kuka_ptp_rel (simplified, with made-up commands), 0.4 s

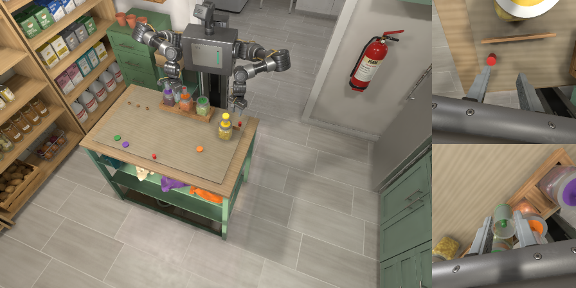R joints 129 11 -113 98 -71 36 38, 506 -99 223, 0 -1 -100, -69 -73 0, 33. L joints 122 40 -116 119 -73 17 -39, 468 279 128, 2 -2 -100, -44 -90 1, 42. Torso joints 686. Base. Camera 1609 432 1341, -58 -15 -80, -24 97 -1

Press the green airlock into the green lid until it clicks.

R: PTP_REL {A1 4.50, A2 -9.43, A3 4.22, A4 -0.99, A5 3.37, A6 5.43, A7 12.02}
R: GRIP(23.7)
L: PTP_REL {A1 -5.27, A2 1.71, A3 -2.48, A4 -1.87, A5 1.48, A6 -5.11, A7 -1.63}
SET_torso({t1 -0.8})
